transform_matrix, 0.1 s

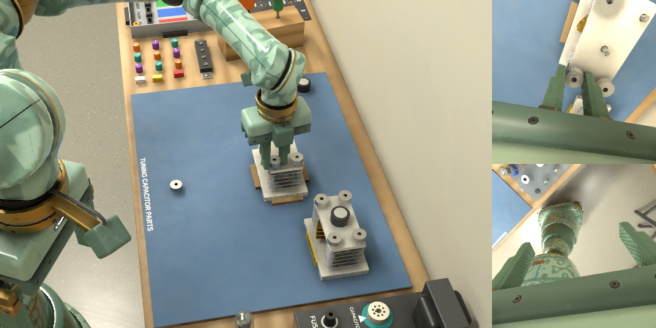R 385 -221 1308, 0 0 -100, 0 -100 0, 110. L 457 316 962, 0 0 -100, 81 58 0, 22. Base. Camera 663 -513 1864, -20 65 -73, 95 30 0
right matrix: 1.000 0.001 -0.005 0.385 0.001 -1.000 0.000 -0.221 -0.005 0.000 -1.000 1.308; gripper: 0.110
left matrix: -0.583 0.812 0.001 0.457 0.812 0.583 0.001 0.316 0.000 0.001 -1.000 0.962; gripper: 0.022
base: 0.000 0.000 0.000

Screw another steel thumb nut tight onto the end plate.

left matrix: -0.789 0.615 0.000 0.456 0.615 0.789 0.001 0.316 0.001 0.000 -1.000 0.962; gripper: 0.037
